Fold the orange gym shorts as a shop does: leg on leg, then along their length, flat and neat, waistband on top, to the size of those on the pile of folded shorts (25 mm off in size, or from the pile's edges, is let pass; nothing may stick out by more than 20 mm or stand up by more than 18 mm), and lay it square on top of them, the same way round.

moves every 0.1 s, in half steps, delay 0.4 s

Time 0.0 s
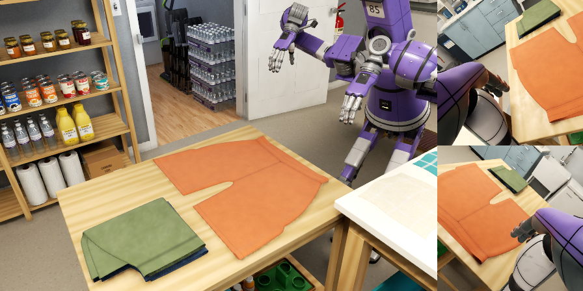C531 R561623608500600500432500427096t515488623i521606624m504606625r487607622e583613691 L605636516500600500568500574096t515512623i521394624m504394625r487393622e684605495

hold
R500500500500518500500
R500500500500546500500
R500500500500566500500
R502500500500572500500
R502500498500572500500
R500500498500572500500
R500500498500572500500
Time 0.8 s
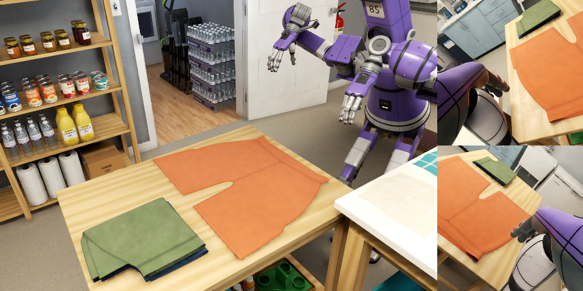C531 R561623608500600500415500447096t515488623i521606624m504606625r487607622e586605690 L605636516500600500568500573096t515512623i521394624m504394625r487393622e684605495

R500498500498572500500e544404443
R500498500498572500500e523426438
R500500500500570500500e501448437
R500502500500572500500e484462434
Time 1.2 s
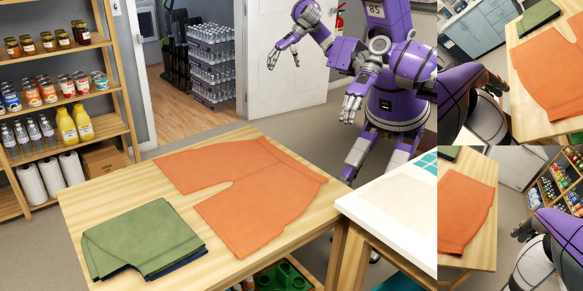C531 R561623608501600500400501495096t515488623i521606624m504606625r487607622e596583684 L605636516500600500568500574096t515512623i521394624m504394625r487393622e684605495

R500500500500570500500e487466435
R500500500500556500500e489478451
hold
hold
